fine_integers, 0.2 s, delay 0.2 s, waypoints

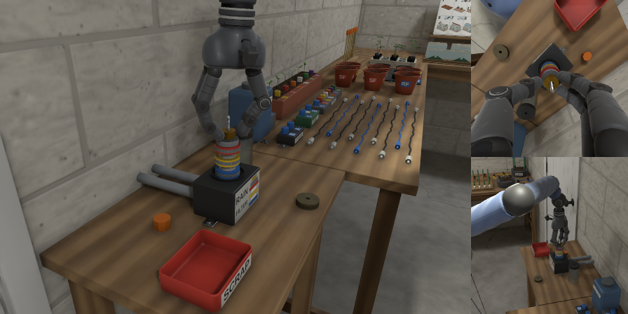R 697 48 172, 3 4 -100, 52 86 5, 27, tips 0 -25 176, 15 24 178, -15 24 178. Camera 272 492 398, 61 -67 -42, -73 -68 2
69727,4838,17184,8366,30093,722,2674,0,-2534,17649,1517,2398,17784,-1517,2382,17767

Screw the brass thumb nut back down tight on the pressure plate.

69952,4888,17219,-3473,31108,640,3122,0,-2757,17645,1517,2643,17780,-1517,2617,17767
